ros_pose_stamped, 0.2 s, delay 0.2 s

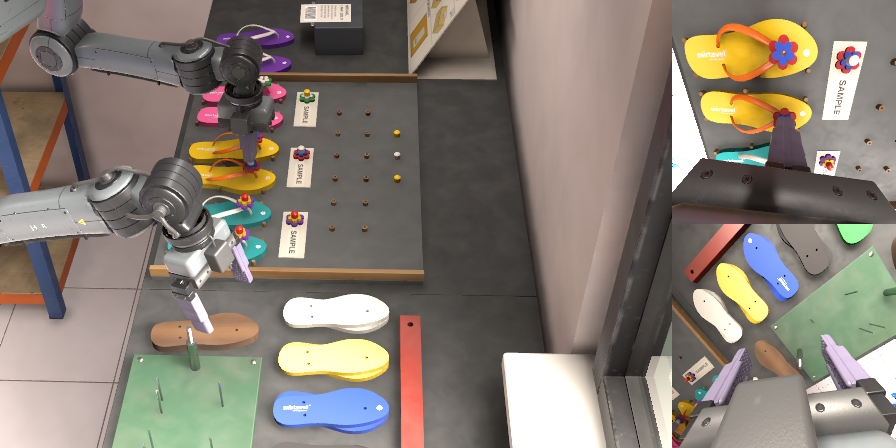R 545 -89 1004, 23 8 -97, 1 -100 -8, 94. L 303 330 883, 0 0 -100, 95 31 0, 0. Base. Camera 1195 -847 2080, -37 62 -69, 87 50 -1
right_pose: {position: {x: 0.5447, y: -0.0885, z: 1.0040}, orientation: {x: -0.992, y: 0.001, z: -0.118, w: 0.039}}
right_gripper: {position: 0.0940}
left_pose: {position: {x: 0.3033, y: 0.3297, z: 0.8828}, orientation: {x: -0.589, y: -0.808, z: 0.001, w: 0.001}}
left_gripper: {position: 0.0000}
base: {forward: 0.0000, left: 0.0000, turn_left: 0.000}

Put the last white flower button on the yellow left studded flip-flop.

right_pose: {position: {x: 0.5446, y: -0.0886, z: 1.0049}, orientation: {x: -0.992, y: 0.000, z: -0.118, w: 0.039}}
left_pose: {position: {x: 0.3179, y: 0.3427, z: 0.8953}, orientation: {x: -0.589, y: -0.808, z: 0.001, w: 0.001}}
left_gripper: {position: 0.0270}
base: {forward: -0.0002, left: 0.0000, turn_left: 0.000}
